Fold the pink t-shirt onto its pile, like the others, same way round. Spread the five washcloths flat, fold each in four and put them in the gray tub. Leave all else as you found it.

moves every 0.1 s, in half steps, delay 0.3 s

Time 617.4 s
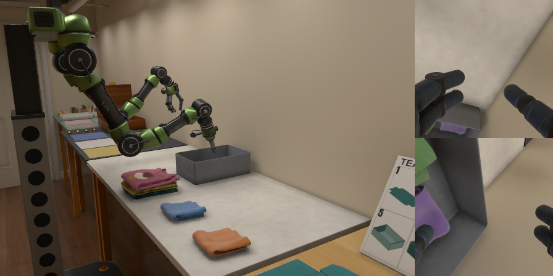C512 R502590665505554584466422552106t500438646i512561647m488561647e416577603 L456562756519598494566492575041t500530646i512472647m488471647e377566715

R489498492483462473500t500498500i500502500m500502500
R489500492481462474500m500501500
R489500492481462474500t500498500i500502500m500502500
R489498492479464475500
R489500492479464475500t500498500i500502500m500502500
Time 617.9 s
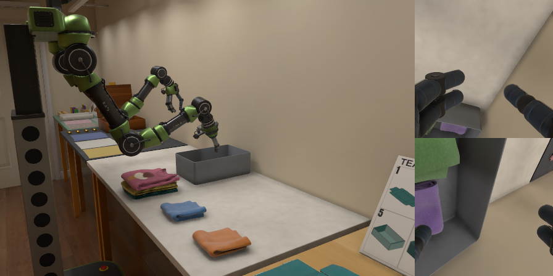C512 R500590664493564577437437546111t500435646i512564647m488564647e417577604 L456562756519598494566492575041t500530646i512472647m488471647e377566715

R487500493479464475500
R488500495478464476500t500498500i500502500m500502500
R488500495478464476500
R488500495477464474500t500498500i500502500m500502500
R487502493475464475500
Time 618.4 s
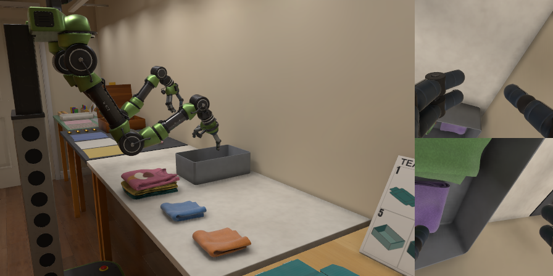C512 R498591662487576563416458534117t500433645i512566647m488567646e416577605 L456562756519598494566492575041t500530646i512472647m488471647e377566715

R485502494475466475500t500498500i500502500m500502500
R487502493474466478500
R487502493474466478500t500498500i500502500m500502500
R487502493471466477500
R487502493471468477500t500498500i500502500m500502500
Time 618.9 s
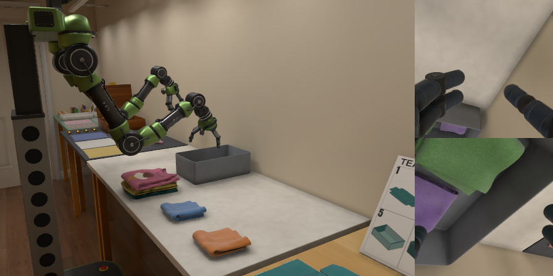C512 R495591660488589545403479516123t500430645i512569646m488570646e414577607 L456562756519598494566492575041t500530646i512472647m488471647e377566715

R486504496471468477500
R485504494471468477500t500498500i500502500
R485504494470468478500
R485504494470468478500t500498500i500501500m500502500
R485504494468470479500
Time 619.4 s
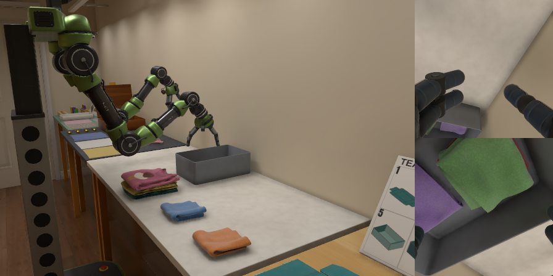C512 R493593659495597523400497493126t500427645i512572646m488572646e410578608 L456562756519598494566492575041t500530646i512472647m488471647e377566715

R485504494470472478500
R490502494478480485500
hold
R497500499
hold
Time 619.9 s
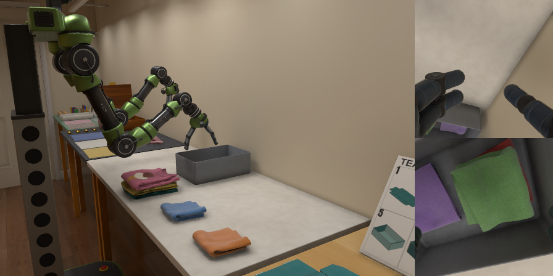C512 R491594657509600500405509470126t500424645i512574646m488575646e405580609 L456562756519598494566492575041t500530646i512472647m488471647e378566715

hold
hold
R494508494501498502500
R490518490501494506500
R488526486502492508500
